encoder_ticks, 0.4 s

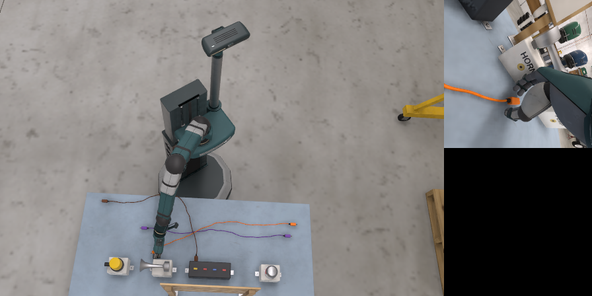R joints 55 56 97 -16 -25, 424 -515 861, -12 -27 -96, 82 -57 6, 42, tips 15 18 124, 24 76 125, 7 73 125. Torso joints 709. Base. Camera 878 -536 3116, -31 27 -91, 56 83 5
2670,2682,3148,1868,1767,42,15,18,124,24,76,125,7,73,125,709,0,0,2048

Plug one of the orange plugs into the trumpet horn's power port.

2672,2693,3122,1899,1756,28,15,25,124,24,67,125,7,64,125,709,0,0,2049
